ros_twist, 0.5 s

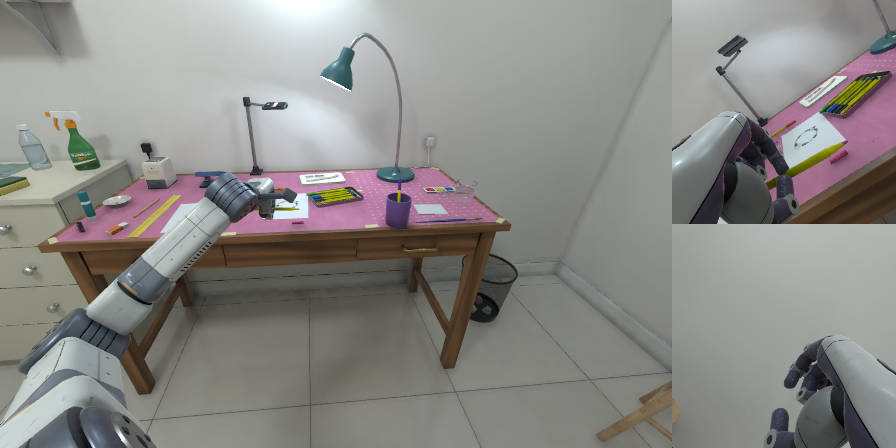R 518 -420 186, 67 -36 -64, 57 -31 76, 12, tips 17 28 107, 18 66 108, 7 43 74, -10 40 66, -22 39 60. L 558 603 111, 43 25 -87, -68 -54 -50, 0, tips 18 -37 106, 19 -52 108, 7 -45 63, -10 -43 56, -22 -42 51. Base. Head 38 29. Camera 122 56 441, 69 54 -48, 61 -79 0

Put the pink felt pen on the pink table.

right_twist: {linear: {x: 0.000, y: 0.000, z: 0.000}, angular: {x: 0.00, y: 0.00, z: 0.00}}
right_gripper: {position: 0.012}
right_thumb: {thumb_x: 0.000, thumb_y: 0.000, thumb_z: 0.000}
right_index: {index_x: 0.000, index_y: 0.000, index_z: 0.000}
right_middle: {middle_x: 0.000, middle_y: 0.000, middle_z: 0.000}
right_ring: {ring_x: 0.000, ring_y: 0.000, ring_z: 0.000}
right_little: {little_x: 0.000, little_y: 0.000, little_z: 0.000}
left_twist: {linear: {x: 0.045, y: 0.175, z: -0.089}, angular: {x: -0.34, y: 0.42, z: 0.13}}
left_gripper: {position: 0.000}
left_thumb: {thumb_x: 0.000, thumb_y: 0.002, thumb_z: 0.002}
left_index: {index_x: 0.000, index_y: 0.000, index_z: -0.002}
left_middle: {middle_x: 0.000, middle_y: 0.000, middle_z: 0.000}
left_ring: {ring_x: 0.000, ring_y: 0.000, ring_z: 0.000}
left_little: {little_x: 0.000, little_y: 0.000, little_z: 0.000}
cmd_vel: {linear: {x: 0.000, y: 0.000}, angular: {z: 0.000}}
head: {pan: 0.00, tilt: 0.00}
